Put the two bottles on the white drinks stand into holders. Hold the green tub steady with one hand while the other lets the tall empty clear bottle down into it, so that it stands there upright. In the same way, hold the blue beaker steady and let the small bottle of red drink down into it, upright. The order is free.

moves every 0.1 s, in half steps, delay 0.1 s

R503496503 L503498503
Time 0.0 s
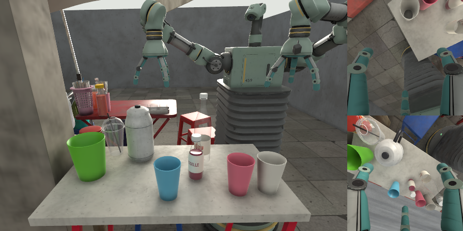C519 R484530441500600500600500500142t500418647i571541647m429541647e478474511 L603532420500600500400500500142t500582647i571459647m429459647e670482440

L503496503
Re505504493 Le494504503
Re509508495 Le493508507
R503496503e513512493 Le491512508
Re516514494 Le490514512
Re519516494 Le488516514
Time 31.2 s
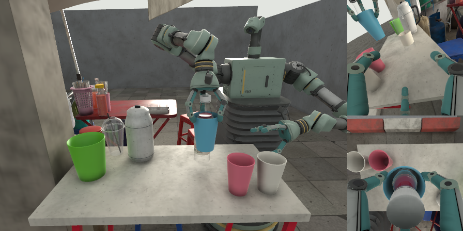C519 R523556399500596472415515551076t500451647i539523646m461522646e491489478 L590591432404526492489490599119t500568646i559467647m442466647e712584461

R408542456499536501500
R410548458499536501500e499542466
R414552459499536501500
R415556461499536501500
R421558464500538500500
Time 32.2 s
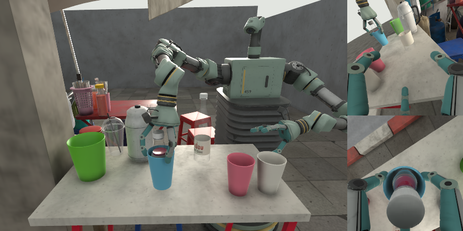C519 R488579382486596477454514587076t500451647i539523646m461522646e492505465 L590591432404526492489490599119t500568646i559467647m442466647e712584461

Rm519492496
hold
hold
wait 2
R504492504
hold
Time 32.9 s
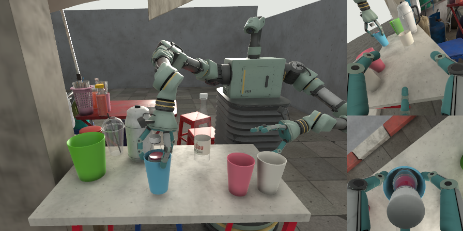C519 R487581381484596477459515590076t500452647i539523647m461523646e493506464 L590591432404526492489490599119t500568646i559467647m442466647e712584461

hold
hold
hold
R504506502503500500500
R504516502
R506524503506500500500
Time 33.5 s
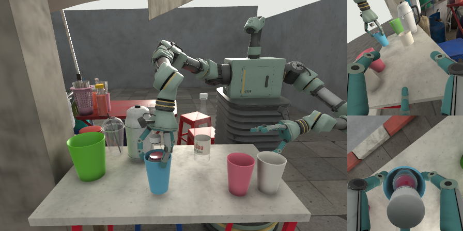C519 R487582381484596478459514590076t500452647i539523647m461523646e493507463 L590591432404526492489490599119t500568646i559467647m442466647e712584461

R506524503
R504522504
R503518503t500509499i486493497m514493497
R503512503t500503500i495497500m505498500
R501504501500500500500t500499500i501500500m499500500
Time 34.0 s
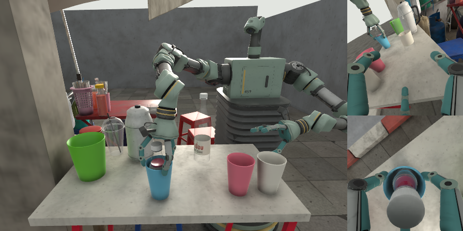C519 R487588381484597480459512590077t500452647i540523647m461523647e494509461 L590591432404526492489490599119t500568646i559467647m442466647e712584461

R503498503t500498500i502501500m498501500
Rt500497500i502501500m497501500
Rt500496500i503502500m497502500
Rt500496500i506503500m494503500
Rt500498500i504502500
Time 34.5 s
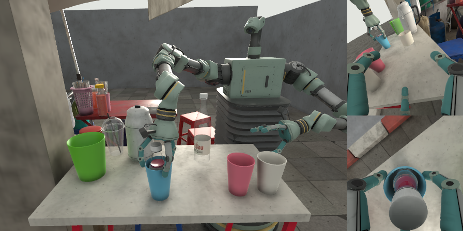C519 R487588381484597480459512591085t500447647i543525647m458525647e494509461 L590591432404526492489490599119t500568646i559467647m442466647e712584461

hold
hold
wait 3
R501478501t500496500i504502500m496502500
R501458501t500494500i506503500m495503500
R501438501e506482500
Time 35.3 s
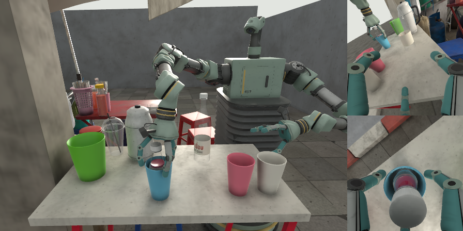C519 R487585381484597480459512591098t500443647i549528647m451529647e494508461 L590591432404526492489490599119t500568646i559467647m442466647e712584461

R503432503
R501428501
R499430501500504500500t500507500i497498500m503498500
R490434509497518500500t500515500i490495500m510494500
R475440523494538500500t500513500i490495500m510494500
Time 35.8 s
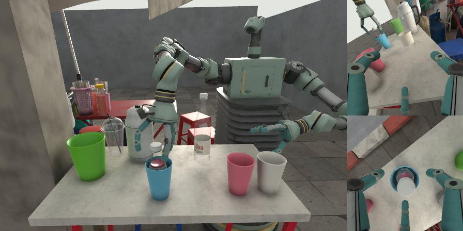C519 R487571381484597480462512592093t500448647i548528647m452528647e495502463 L590591432404526492489490599119t500568646i559467647m442466647e712584461

R447442543487558498500t500507500i490494500m510494500
R421448562485572498500t500504500i490494500m510494500
R400460578480578496500t500511500i490494500m510494500e449490569
R389472586480578496500t500512500i489494500m510494500e444502575
R383488591480576496500t500502500i498499500m502499500e440514579
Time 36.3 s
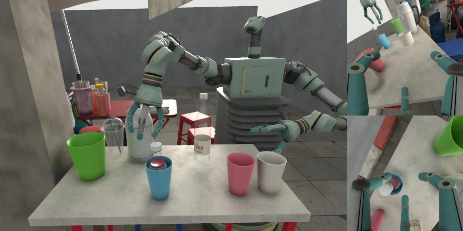C519 R472562392476595480505522597063t500461647i534520647m466519647e490497473 L590591433404526492489490599119t500568646i559467647m442466647e712584461

R380498591479574498500t500502499i495497499m505497499
R383510591478574496500t500504500i496498500m503498500
R386518588476574498500t500504499i496498499m503498499
R396526582473576497500t500503499m502499499
R408530571473574497500t500501500i498499500m501499500
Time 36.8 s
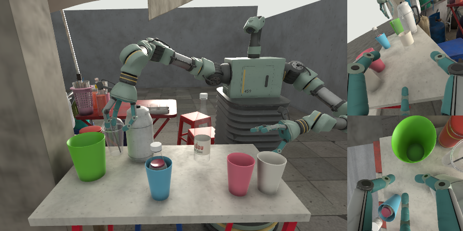C519 R444564412467592479559537571049t500467646i528516646m472516646e475503494 L590591433404526492489490599119t500568646i559467647m442466647e712584462

R433528554476564498500t500502500i498499500m502499500
R456522535482550498500e484532521
R479512519489530500500t500501500e491522508
Rt500500501i501501501m499501501
hold
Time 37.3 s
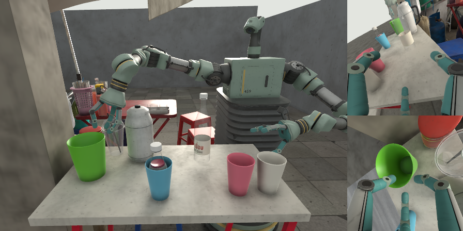C519 R434569419461590480579544543045t500469646i526515646m474515646e471510500 L590591432404526492489490599119t500568646i559467647m442466647e712584462

Ri501500500
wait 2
R501518504t500509500i492496500m508495500
R500540506t500513500i490494500m511494500
R498560504t500513500i490494500m511493500
R497564503t500504499m506497499
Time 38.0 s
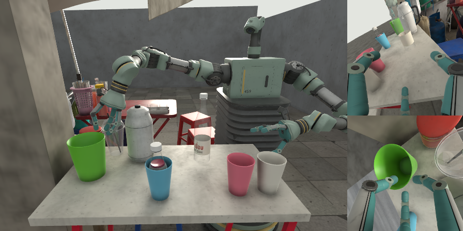C519 R434572420461590480579544542034t500476647i522513647m478513647e470511501 L590591432404526492489490599119t500568646i559467647m442466647e712584461

R499554501t500505498i494497498m506496497
R500542503t500504500i497499500m503498500
R501522504t500501499i498499499m502499499
R503508503t500503499i495497498m505497498
Rt500501500i500499500m501500500
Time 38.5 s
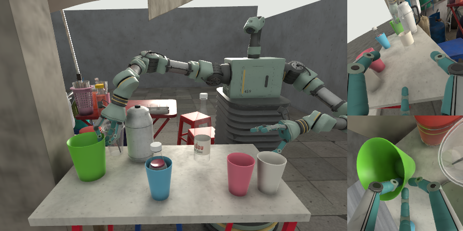C519 R433584420461590480579544542016t500485646i514508646m486508646e469516500 L590591432404526492489490599119t500568646i559467647m442466647e712584461

Rt500504499i497498499m503498499
Rt500506498i494497497m506497497
Rt500507497i492495496m508495496
Ri493496496
Rt500506498m505496498
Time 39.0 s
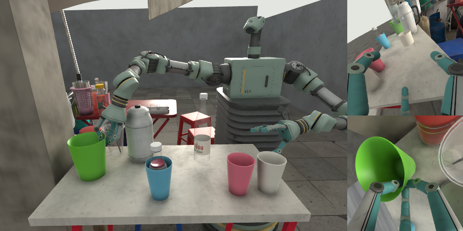C519 R433584420461590480579544542005t500488645i508506643m492506643e469516500 L590591432404526492489490599119t500568646i559467647m442466647e712584462

Ri496497498
hold
Rt500507497i496496498m505496497
Ri495496498
hold
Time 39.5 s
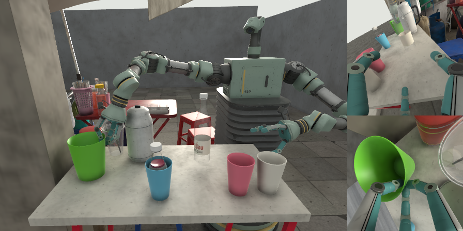C519 R433584420461590480579544542003t500489646i507505643m494505644e469516500 L590591432404526492489490599119t500568646i559467647m442466647e712584461

hold
R500480503
R503462503499498501500
R508446503499490501500
R518440502500478500500
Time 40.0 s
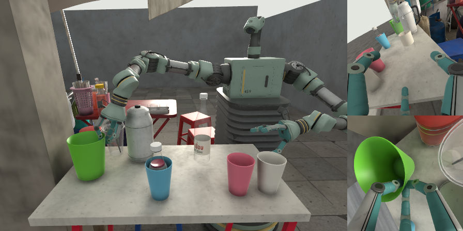C519 R433582420461590480579544542003t500489646i506505644m494505644e470515500 L590591432404526492489490599119t500568646i559467647m442466647e712584461

R533426500500466500500t500507497m505495497e498486524
R547410495501456499500e499484525
R560394491501452499500e503472521
R568386489501452499500i495495497m506495497
R576386488500452500500t500508497
